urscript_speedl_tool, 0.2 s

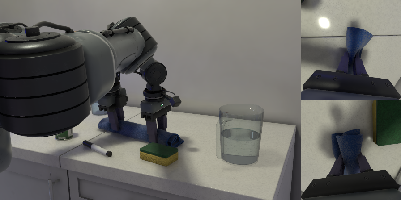R 16 371 1040, 5 100 8, -60 9 -79, 41. L -119 365 1140, 13 98 17, 59 -21 78, 19. Base. Camera 398, 0 24 97, 100 2 0

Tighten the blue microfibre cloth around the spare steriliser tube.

speedl(in_tool([0.000, 0.003, 0.001, -0.01, -0.01, 0.00]), a=5) # right
rq_move(54) # right
speedl(in_tool([0.000, -0.002, 0.000, 0.03, -0.02, 0.00]), a=5) # left
rq_move(99) # left
set_base([0.000, 0.000, 0.00])
